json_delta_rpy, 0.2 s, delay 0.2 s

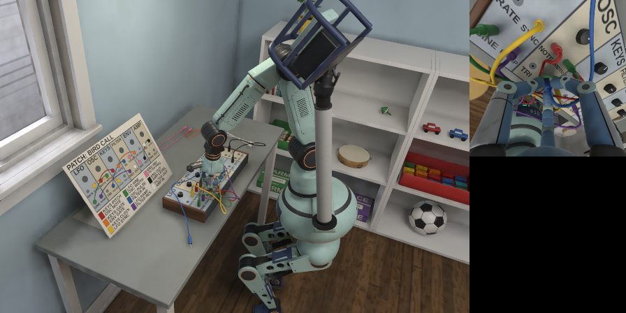R 318 102 825, 2 -12 -99, 5 -99 12, 13, tips 0 -15 144, 13 6 143, -12 8 143. Base. Camera 155 1247 1787, 6 -81 -58, -99 -12 7

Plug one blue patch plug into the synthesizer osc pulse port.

{"arm": {"position": {"x": 0.0, "y": -0.5, "z": 0.2}, "rotation": {"roll": 0.8, "pitch": 0.0, "yaw": -0.4}, "grip": 0.05, "thumb": {"thumb_x": 0.0, "thumb_y": -9.1, "thumb_z": 5.4}, "index": {"index_x": 12.1, "index_y": 7.0, "index_z": 8.3}, "middle": {"middle_x": -11.5, "middle_y": 7.2, "middle_z": 8.0}}}
